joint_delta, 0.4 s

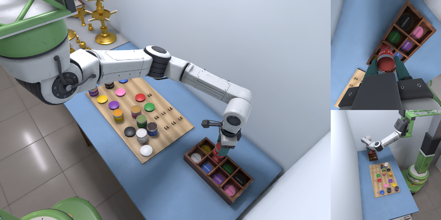R joints -13 65 93 78 -66 -82 -24, 761 -271 134, 0 0 -100, -69 -72 0, 49. Torso joints 555. Base. Camera 279 -461 935, 42 47 -78, 77 -64 3

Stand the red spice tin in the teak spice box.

R504483505478513517511491 B500500500
